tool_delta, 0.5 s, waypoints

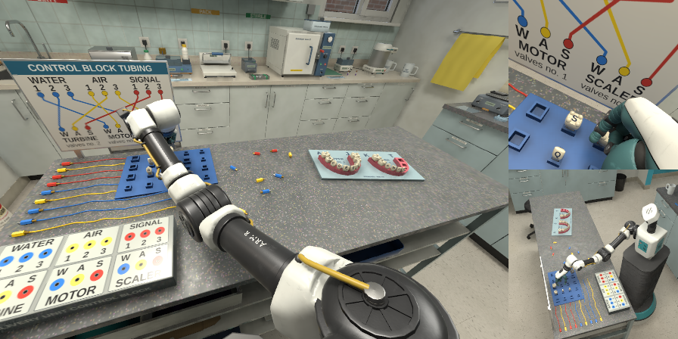R -324 430 602, -25 97 -7, -27 0 96, 22, tips 15 21 125, 15 73 126, 6 43 74, -10 40 66, -21 39 60. Base. Head -46 35. Camera 1385, 4 63 77, 100 -7 0

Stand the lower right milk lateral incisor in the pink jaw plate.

R496499498500500500501t499500500i500500500m500500500r500500499l499500499 B512512513
